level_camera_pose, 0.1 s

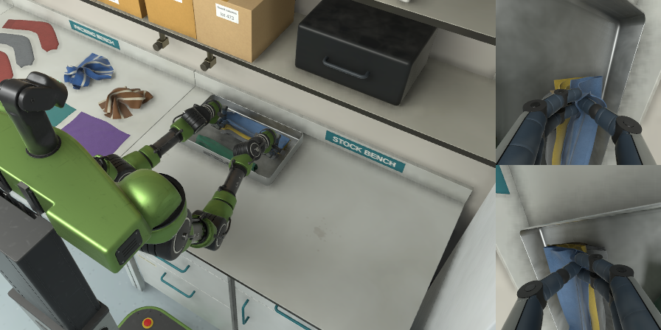R 86 1385 1230, 29 83 47, -52 55 -65, 0, tips 0 -6 144, 12 4 146, -12 4 146. L -114 1385 1381, 29 84 46, 43 -54 72, 0, tips 0 8 144, 12 -4 146, -12 -6 145. Base. Camera 1437, -1 77 64, 100 1 0
R521846558529583547448555435000t500500500i500500500m500500500 L472846595529584546543446572000t500500500i500500500m500500500 B500500500

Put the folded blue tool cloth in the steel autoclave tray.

R521847557t500519489i500485492m500484492 L471847595529584546543446572000t500481490i500516492m500511495
